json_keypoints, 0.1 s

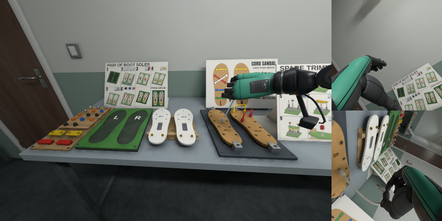R 652 -197 178, 94 8 -34, -13 99 -12, 0, tips 18 38 106, 19 53 108, 6 45 62, -10 43 56, -22 42 51. L 474 236 453, 76 1 -66, -66 0 -76, 96, tips 15 12 123, 21 -106 124, 4 -106 125, -13 -107 122, -28 -104 102. Base. Head 5 10. Camera 233 8 323, 88 8 -47, 8 -100 -3
{"right": {"points": [539.8, -206.6, 219.2, 653.5, -207.1, 179.3, 651.0, -187.4, 177.0], "thumb": [18.4, 37.8, 106.4], "index": [18.9, 52.5, 108.4], "middle": [6.2, 44.9, 62.4], "ring": [-10.0, 43.1, 55.7], "little": [-21.9, 41.5, 51.0]}, "left": {"points": [383.6, 235.1, 531.9, 436.2, 235.5, 409.4, 512.2, 236.0, 497.0], "thumb": [15.1, 12.0, 123.1], "index": [21.1, -105.7, 124.2], "middle": [4.0, -106.2, 125.3], "ring": [-12.5, -106.9, 121.5], "little": [-28.1, -104.4, 102.2]}, "base": [0.0, 0.0, 0.000], "head": [0.085, 0.183]}

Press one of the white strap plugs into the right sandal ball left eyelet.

{"right": {"points": [567.4, -240.3, 188.7, 681.2, -240.1, 149.4, 678.6, -220.5, 147.0], "thumb": [18.3, 46.9, 101.4], "index": [20.9, 43.4, 102.3], "middle": [6.2, 44.2, 63.1], "ring": [-9.9, 42.7, 55.7], "little": [-21.5, 41.4, 51.2]}, "left": {"points": [383.9, 235.3, 532.1, 436.5, 235.5, 409.7, 512.5, 236.0, 497.3]}, "base": [-0.1, 0.0, 0.000], "head": [0.083, 0.184]}
